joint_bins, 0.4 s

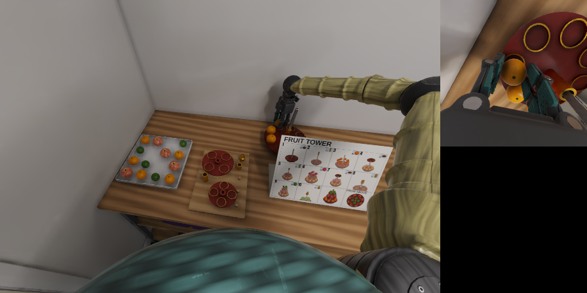R joints 95 55 59 76 100 65 108, 823 -524 101, 0 0 -100, -100 -1 0, 45. Torso joints 768. Base. Head -13 50. Camera 126 -18 813, 63 -14 -76, -22 -98 0

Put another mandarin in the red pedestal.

125 127 128 126 128 126 127 92 128 128 128 128 128 128
